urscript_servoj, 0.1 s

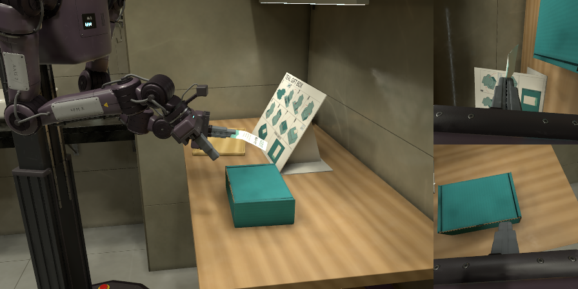R joints -14 -6 -7 117 9 -65 -16, 498 -155 189, 61 10 -79, 17 -99 0, 0. L joints -16 -5 -34 89 43 10 -93, 505 77 168, 98 17 -13, -13 0 -99, 0. Torso joints 933. Base. Camera 705 -1066 556, -20 92 -34, 98 20 -3
servoj([-0.2489, -0.1130, -0.1212, 2.0478, 0.1498, -1.1422, -0.2858]) # right
rq_move(255) # right
servoj([-0.2790, -0.0873, -0.5873, 1.5602, 0.7487, 0.1690, -1.6268]) # left
rq_move(255) # left
set_torso([0.933])
set_base([0.000, 0.000, 0.0000])

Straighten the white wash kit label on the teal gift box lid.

servoj([-0.2486, -0.1140, -0.1199, 2.0471, 0.1482, -1.1421, -0.2859]) # right
rq_move(248) # right
servoj([-0.2782, -0.0879, -0.5872, 1.5591, 0.7490, 0.1690, -1.6273]) # left
rq_move(253) # left
set_base([0.006, -0.055, 0.0602])
